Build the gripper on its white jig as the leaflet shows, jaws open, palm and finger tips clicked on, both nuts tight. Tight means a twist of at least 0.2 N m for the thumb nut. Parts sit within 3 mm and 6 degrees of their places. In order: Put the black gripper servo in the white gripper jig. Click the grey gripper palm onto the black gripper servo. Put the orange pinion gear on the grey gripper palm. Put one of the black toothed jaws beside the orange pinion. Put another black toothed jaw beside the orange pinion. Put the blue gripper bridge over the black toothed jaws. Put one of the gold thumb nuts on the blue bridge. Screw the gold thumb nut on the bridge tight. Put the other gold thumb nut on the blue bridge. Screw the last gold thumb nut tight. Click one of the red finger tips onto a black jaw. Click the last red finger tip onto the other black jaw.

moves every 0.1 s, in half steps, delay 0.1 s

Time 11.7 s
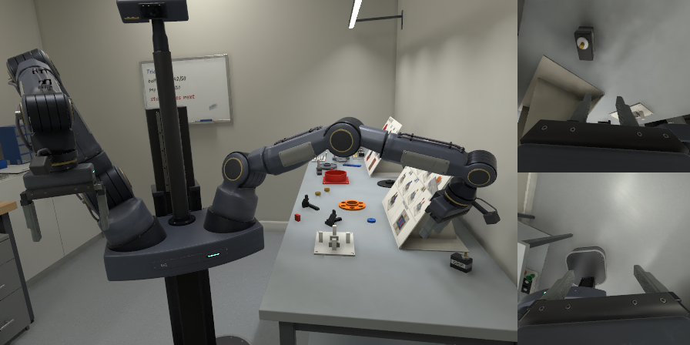C514 R407567411500600500405500468110e366486474 L611606476477587544412500453046e556538484

hold
hold
hold
hold
L481500501495466497500
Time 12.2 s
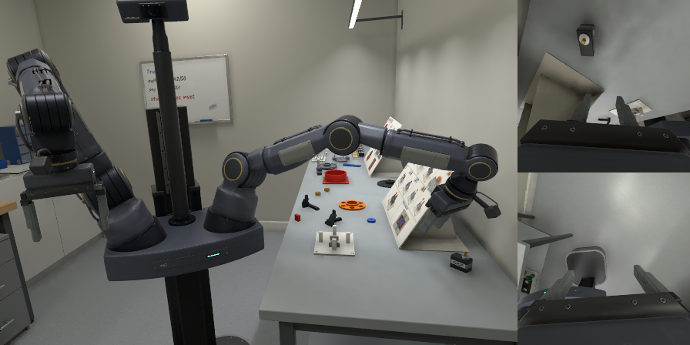C514 R407567411500600500405500468110e366486474 L611603476477587544412500453046e556537484

L466500500490430493500
L460498499489414490500
L463496492490412488500
L472492485493414487500
L482488477494414486500
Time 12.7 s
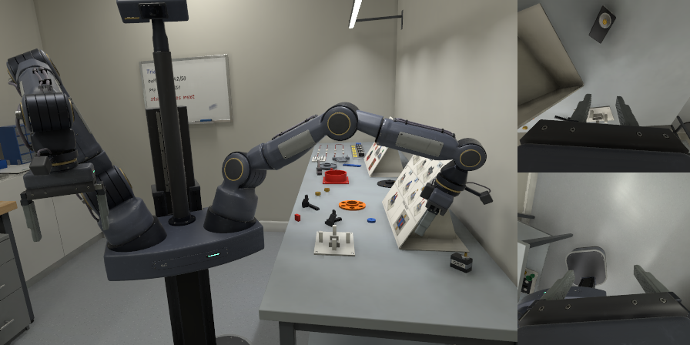C514 R407567411500600500405500468110e366486474 L603603475464591518457500410046e555529491

L501490476497414485500
L521492477498414486500
L533496481500414487500
L535496484503414486500
L535496489506414488500
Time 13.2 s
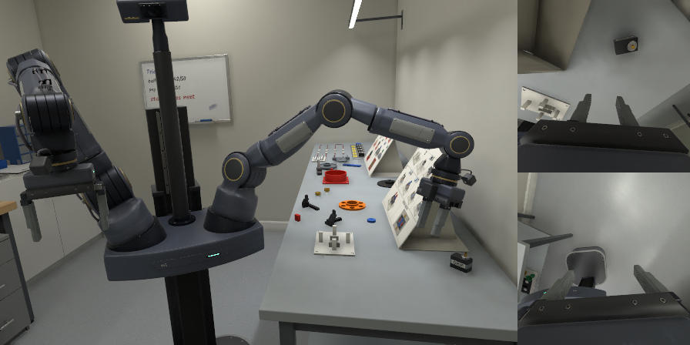C514 R407567411500600500405500468110e366486474 L607602469473596491533500406046e552521496

L537496490508414489500
L537500494510414489500
L537498494512414490500
L536498496514414491500
L534498495514414494500
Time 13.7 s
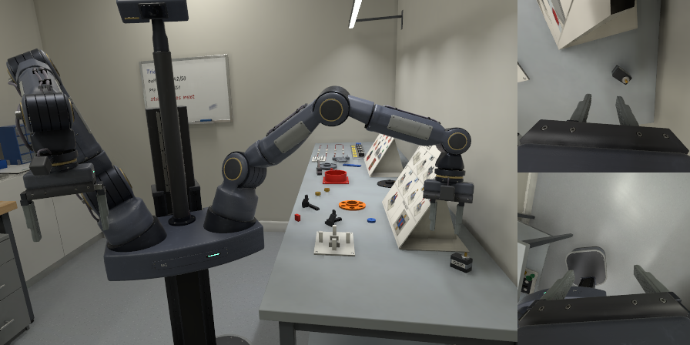C514 R407567411500600500405500468110e366486474 L617602466493599486590501456046e550519494

L533498497513414496500
L533498497514414498500
L532498499515414501500
L528498499512420502500
L518498500508450502500
